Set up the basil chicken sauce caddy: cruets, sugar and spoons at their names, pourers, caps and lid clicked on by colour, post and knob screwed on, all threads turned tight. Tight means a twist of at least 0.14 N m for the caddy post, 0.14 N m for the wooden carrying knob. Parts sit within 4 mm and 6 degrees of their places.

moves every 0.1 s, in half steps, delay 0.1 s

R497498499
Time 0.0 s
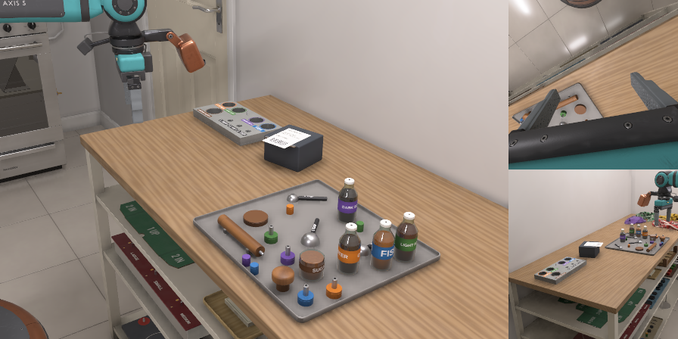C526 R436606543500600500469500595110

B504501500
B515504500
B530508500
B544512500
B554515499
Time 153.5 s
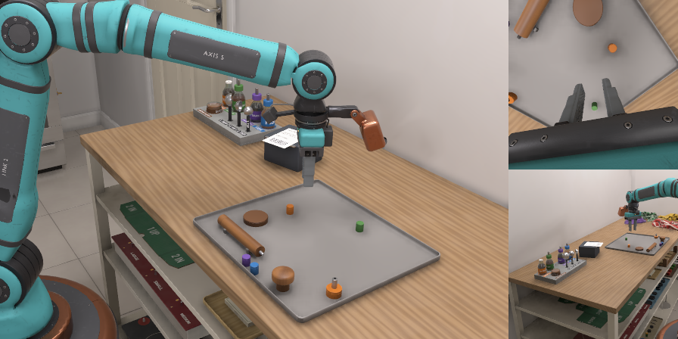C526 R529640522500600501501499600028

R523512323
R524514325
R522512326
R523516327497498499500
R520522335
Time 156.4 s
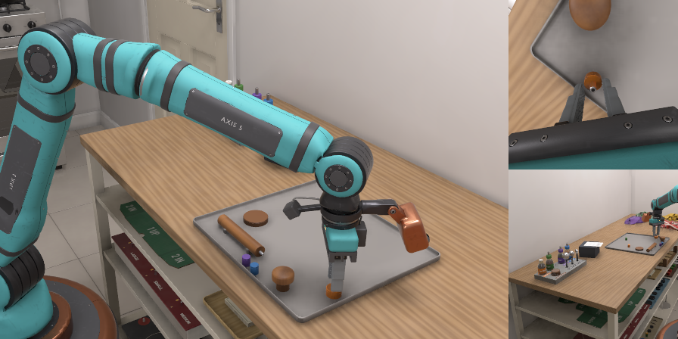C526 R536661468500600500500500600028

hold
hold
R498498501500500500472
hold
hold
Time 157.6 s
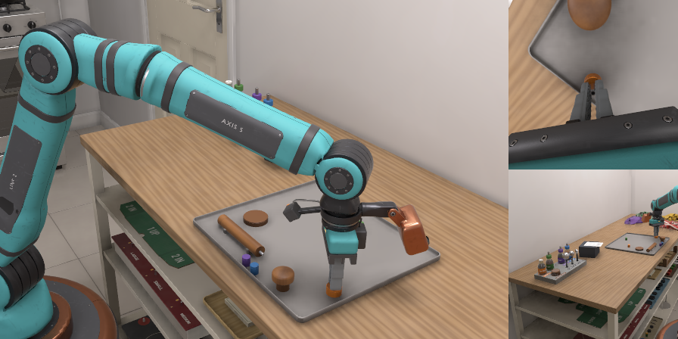C526 R536659468500600500500500600008

R471444611
R463454640
R459464659
R456472667
R456474670
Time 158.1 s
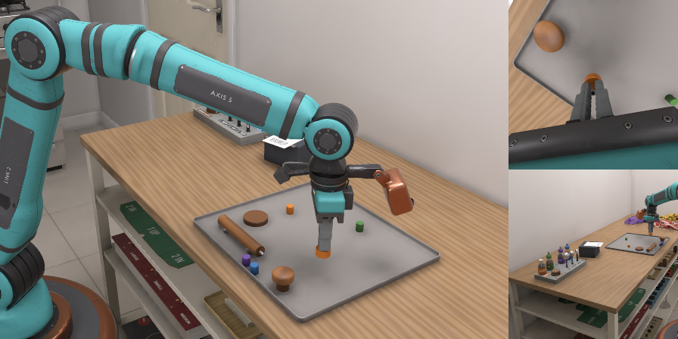C526 R531650490500600499500501600008

R456476670502502499500
R455476673
R455474673
R455476673
R455476673
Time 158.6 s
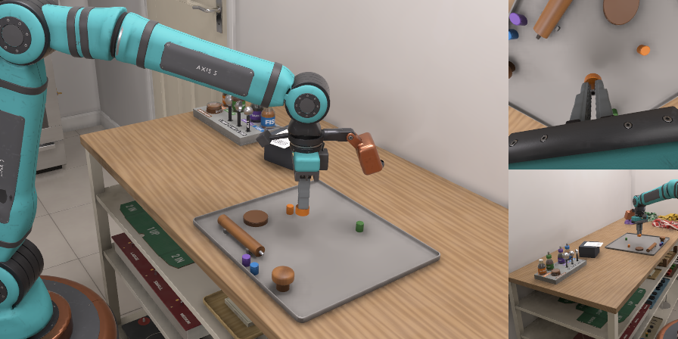C526 R523646522500600499500501600008

R455476673
R455476673
R456476672
R456476672
R455476673
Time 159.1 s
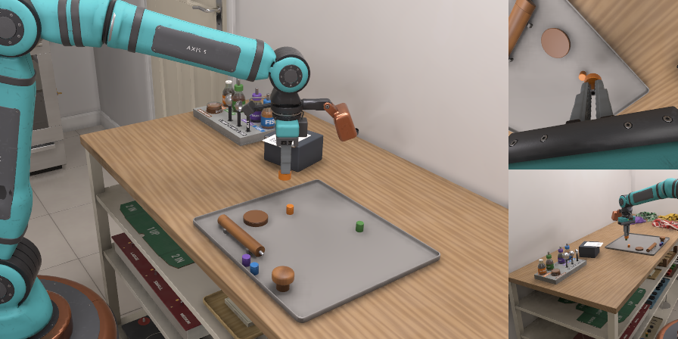C526 R516642555500600499500501600008

R455476673
R455476673
R456476672503502501500
R456476672
R456476672
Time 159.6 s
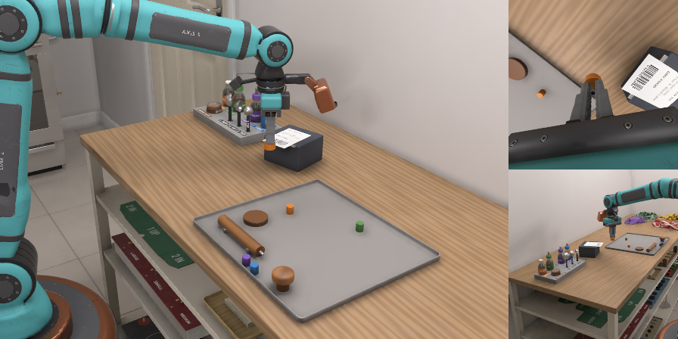C526 R508638587500600499501501600008

R456478672
R456478672
R456476672
R456476672
R456476672
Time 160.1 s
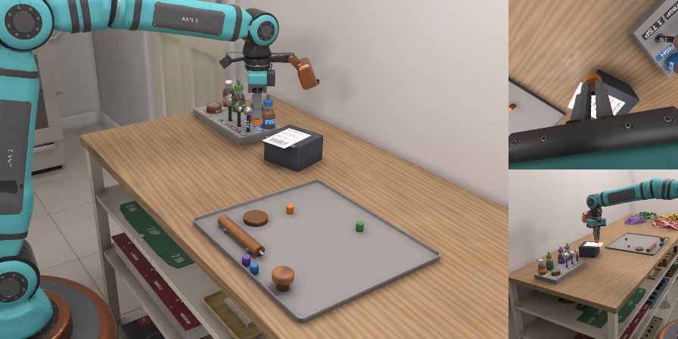C526 R500634619500600500501500600008

R456478672
R456476672
R456476670500502500500
R456476670
R456476670
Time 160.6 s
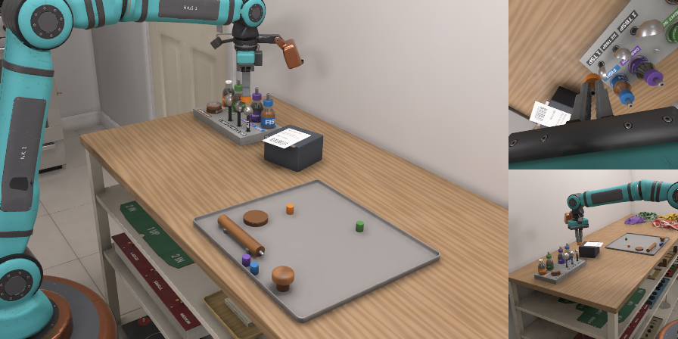C526 R492630652500600499502501600008

R457476669
R457476669
R457478669
R456482667
R458490657
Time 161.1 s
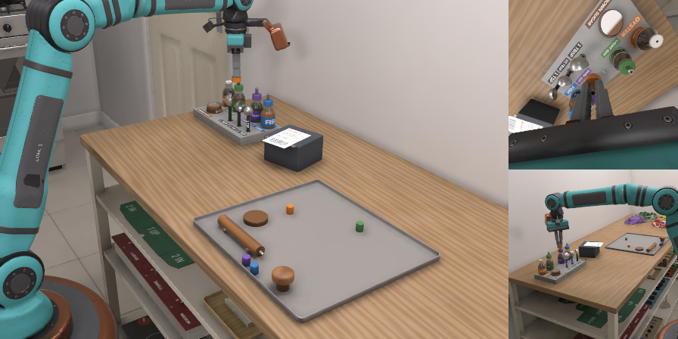C526 R485626684501600499502501600008

R463504640
R472520604
R481534565
R489530532
hold
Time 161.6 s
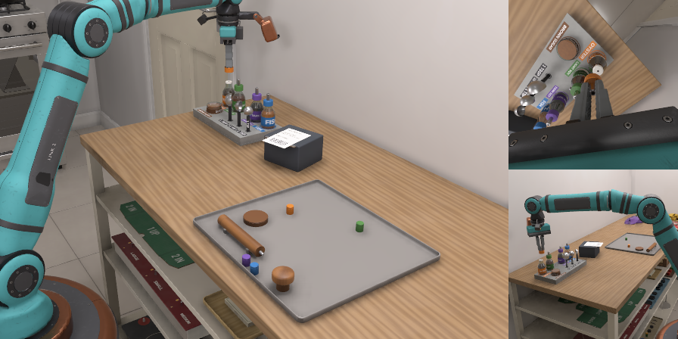C526 R479629706500600499502501600008

hold
hold
hold
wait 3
R500496496
R501496493
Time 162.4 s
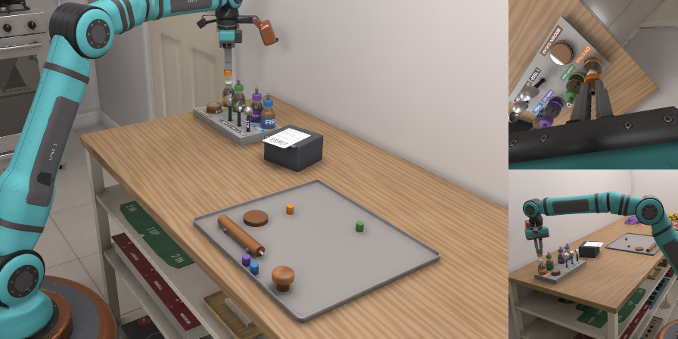C526 R479631708500600500502500600008

hold
hold
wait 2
R499510498
R502522499
R502530499
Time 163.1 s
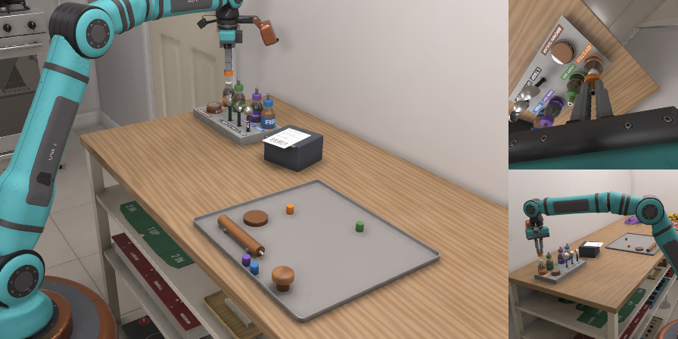C526 R479631707500600500502500600008

R502528499
R499526498
R498522496
R498514496
hold
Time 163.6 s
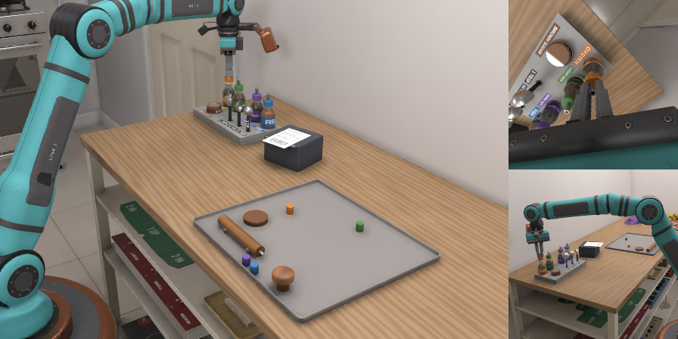C526 R479637707500600500502500600008

R499502498
hold
hold
R499506498
R499514498
R499522498
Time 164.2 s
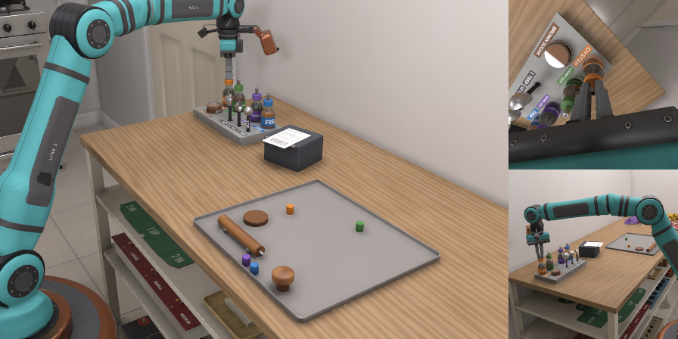C526 R479639707500600500502500600008

R499526498
R499534498
R501540497
hold
R501536497
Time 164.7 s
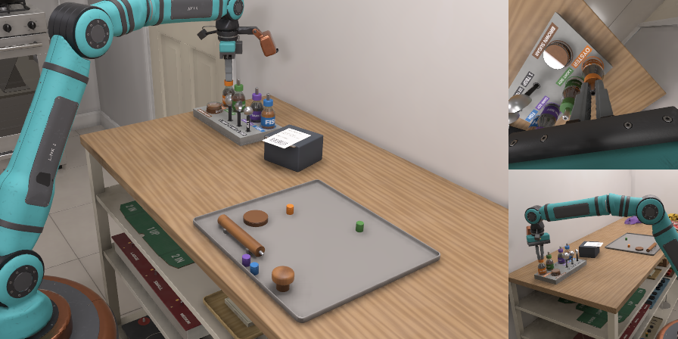C526 R479639707501600501502499600009

R501522497
R501506497
R501496497
R501490497
R498488496
R498486496
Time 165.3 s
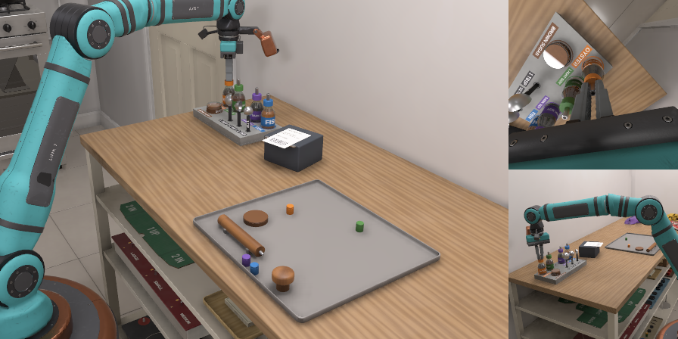C526 R480639707500600499502501600008

hold
hold
hold
hold
R499500498
R499504498
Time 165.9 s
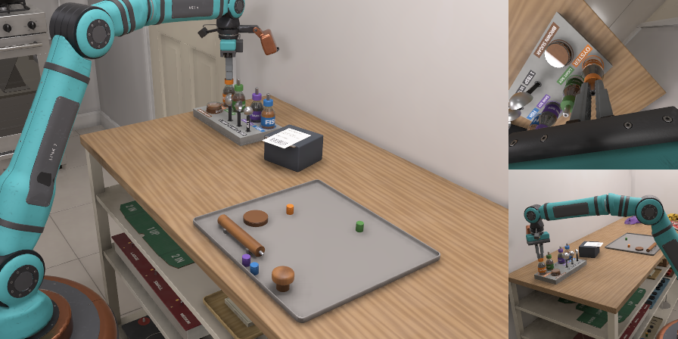C526 R479638707500600500502500600008

hold
R498502496500500500514
hold
hold
R499498498
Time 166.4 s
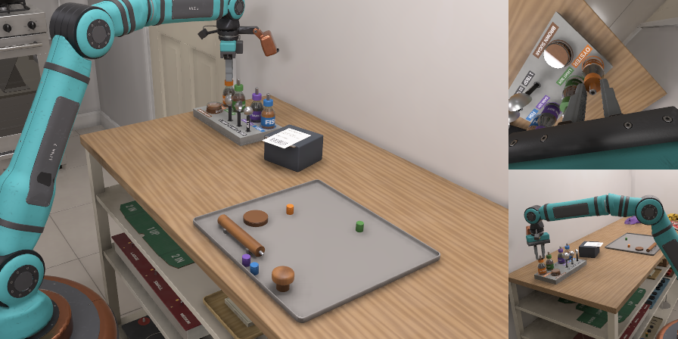C526 R479639707500600500502500600022

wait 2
R498476496
R500456491
R506444468
R513446437
R526462395
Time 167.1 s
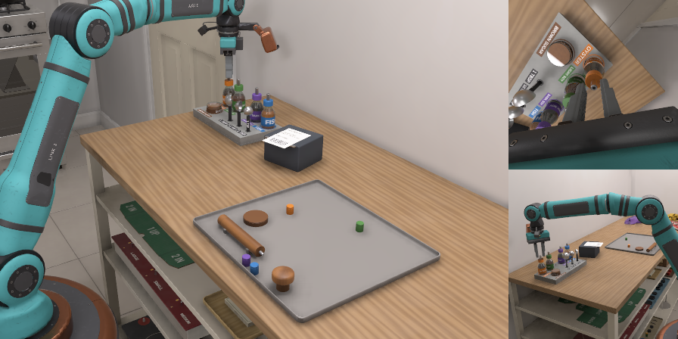C526 R480634705500600499502501600022

R533478360
R539494337
R542504325500502500500
R543510322
R543512319500502500512
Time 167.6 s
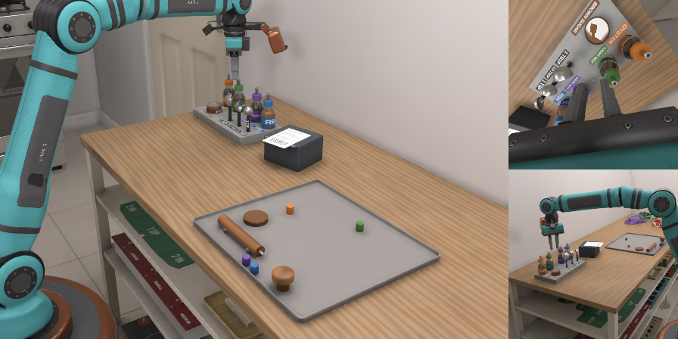C526 R486631679500600500503500600022

R543512317
R543512317
R543512317
R543512319
R543512319
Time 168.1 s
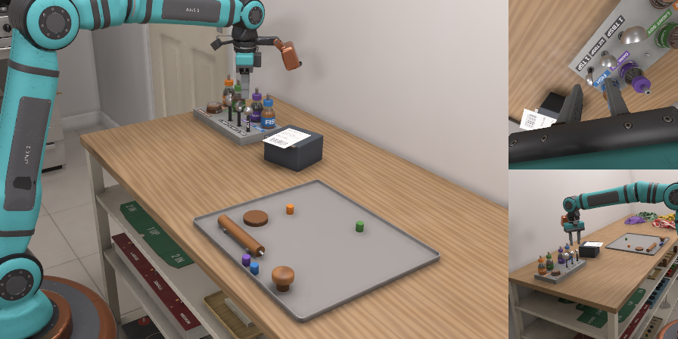C526 R495634645500600500503500600034

R543512319
R543514317
R543514317
R543514317499502498500
R543512319
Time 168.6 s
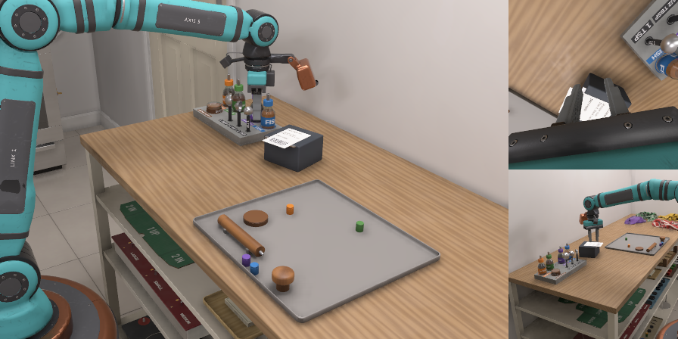C526 R503637611500600500503500600034

R543514319
R543512319
R543512319
R543514319
R543518319
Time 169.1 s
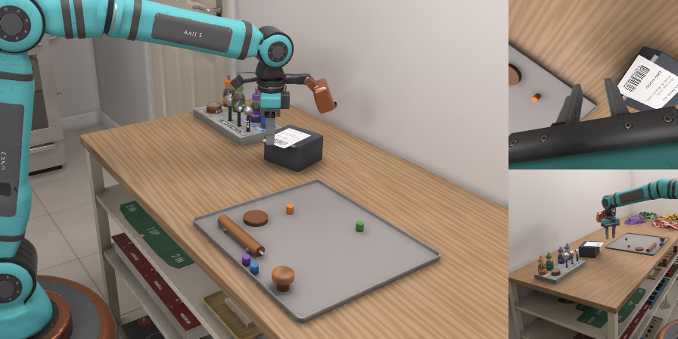C526 R511640578500600501504499600034

R544528324
R541544336
R535558355
R526568395
R514566435
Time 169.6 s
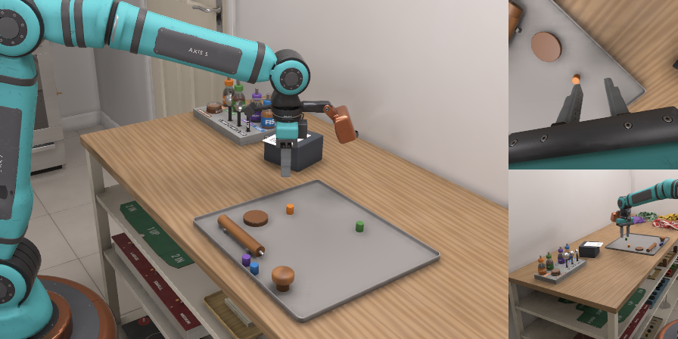C526 R519647547500600501504499600034

R507548470
R503528487
hold
hold
R498498501
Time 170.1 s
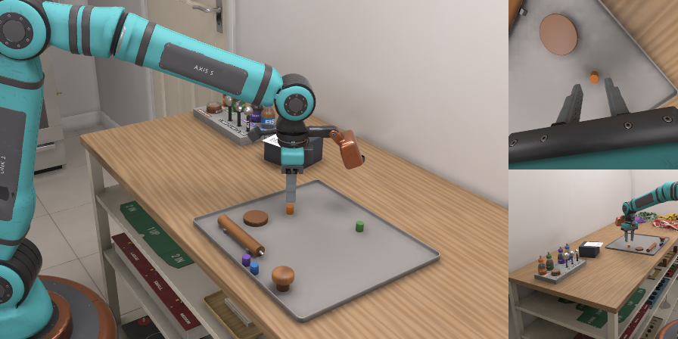C526 R520655540500600500504500600034

hold
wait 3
R497498504
hold
hold
hold
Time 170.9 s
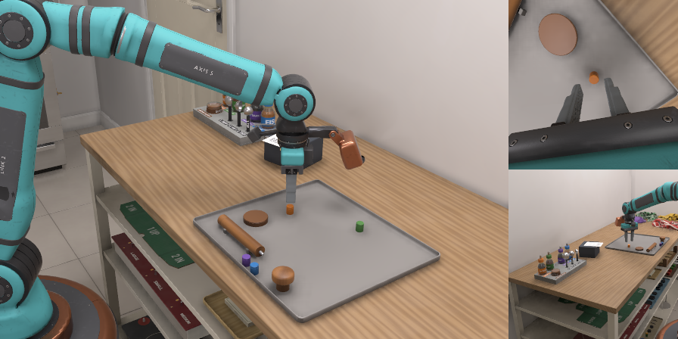C526 R520655541500600500504500600034

hold
R499510503
R500524504
R500536504
R499542503
R498540501
R498536501500502500500
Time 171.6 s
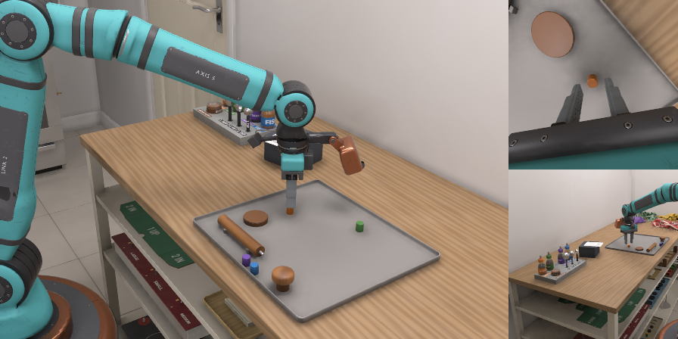C526 R520661541500600500504500600034

R498524501
hold
R498504501500500500500
hold
R498498501500500500473
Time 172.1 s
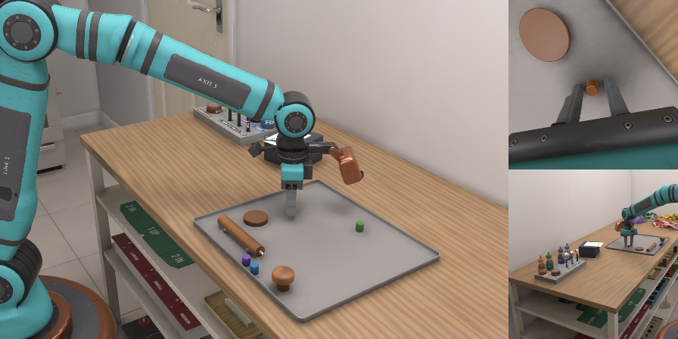C526 R520665541500600500505500600034

hold
hold
hold
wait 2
R496476502
R496456509
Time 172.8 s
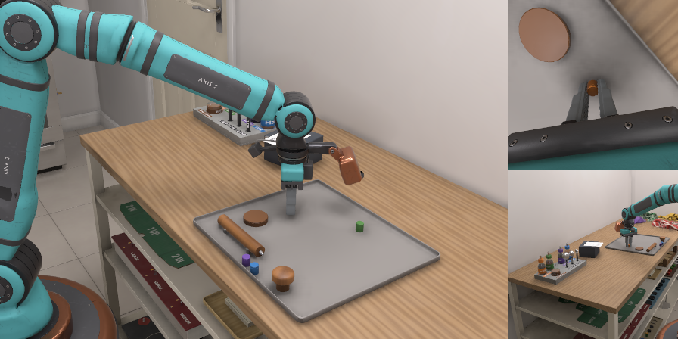C526 R520665541500600500505500600016

R488438538
R480432572
R470436614
R461442645
R456450663500498500500
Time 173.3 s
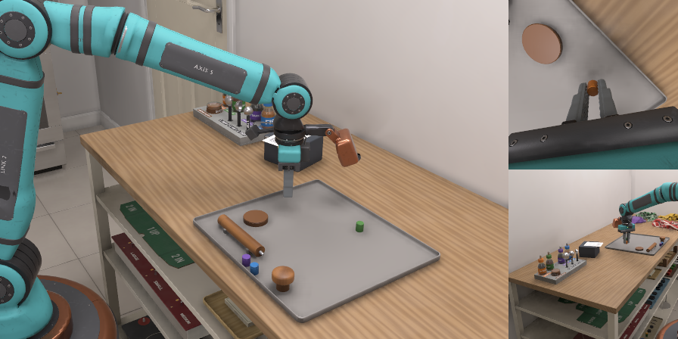C526 R518655552500600500505500600016

R455456673
R454458675
R454460675
R452460676
R452460676
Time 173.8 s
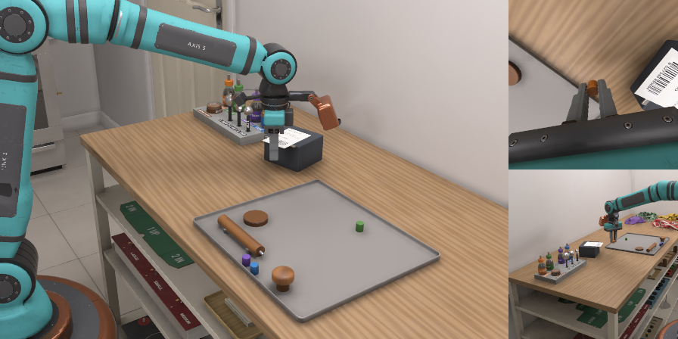C526 R510646584500600499504501600016

R454460675
R454460675
R454460675
R454460675
R454460675503498501500
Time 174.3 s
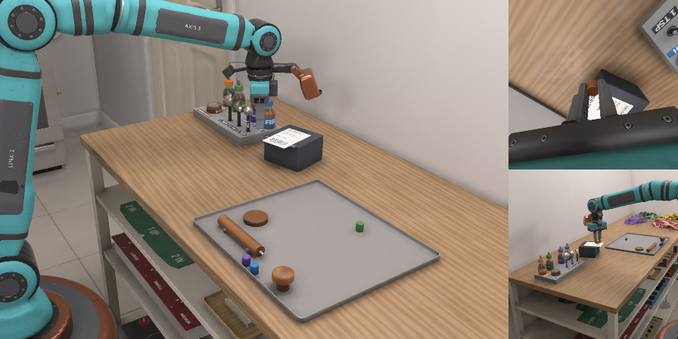C526 R502639617501600499504501600016

R454460675
R454462675
R454462675
R453460674
R453460674
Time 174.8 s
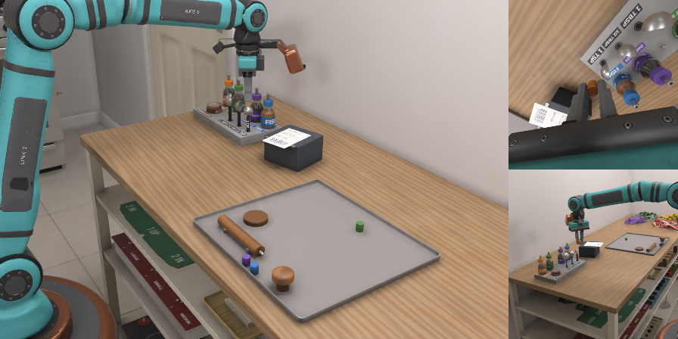C526 R494632650500600500503500600016

R453460674
R455460673
R455462673
R454464671
R457474660
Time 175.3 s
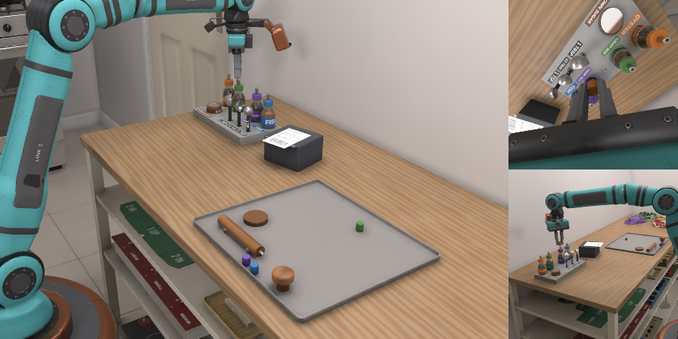C526 R486625683500600500503500600016

R462488642
R470512605
R480528566
R489528532
hold
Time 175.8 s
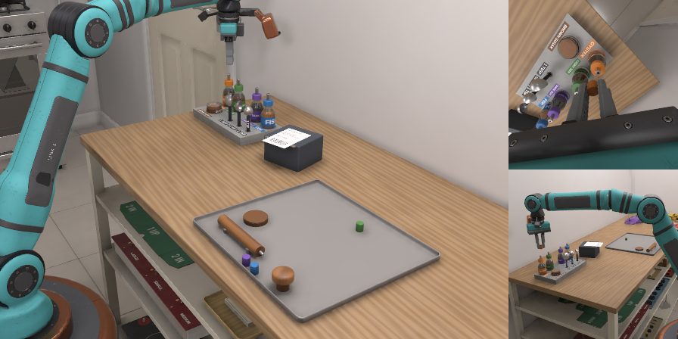C526 R480626706500600500503500600016

R497506504500498500500
hold
hold
R499498498500500500500
hold
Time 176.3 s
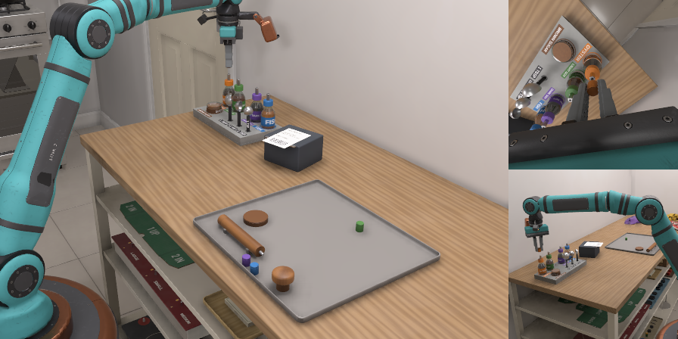C526 R479628708500600500502500600016

hold
R498496496
R499496494
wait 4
R499510498
R499524498
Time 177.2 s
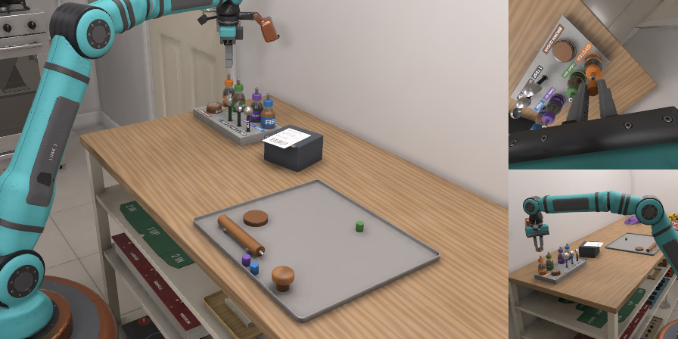C526 R480628707500600500502500600016

R499530498
R499530498
R498526496
R498522496
R498516496
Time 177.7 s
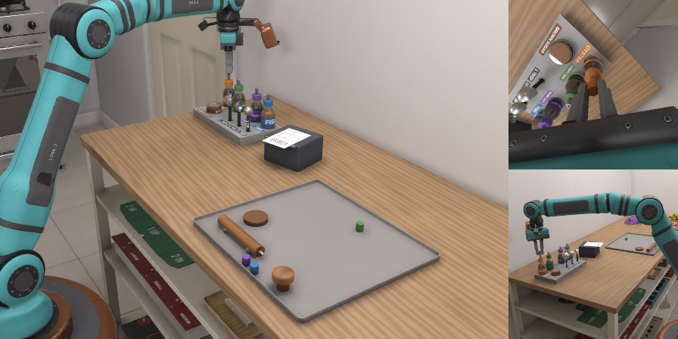C526 R480633707500600500502500600016

hold
hold
hold
hold
R499508498
R499518498
